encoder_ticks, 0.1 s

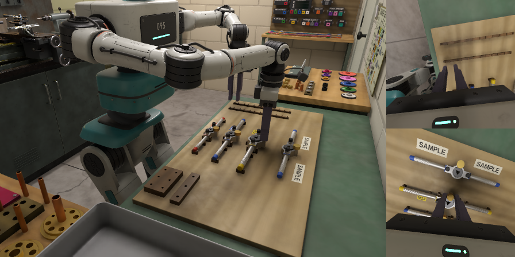R joints 82 3 -86 68 -98 91 -125, 505 24 66, 0 0 -100, 16 -99 0, 26. L joints 93 73 -100 135 -94 84 -27, 315 277 77, 0 0 -100, 100 2 0, 21. Torso joints 360. Base. Camera 656 -789 483, -40 80 -45, 89 45 0
2985,2084,1071,2820,928,3080,629,26,3109,2881,908,3588,974,3008,1746,21,360,0,0,2048

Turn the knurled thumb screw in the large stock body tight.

2989,2084,1068,2821,932,3078,539,0,3109,2881,909,3589,974,3008,1746,21,360,0,0,2048
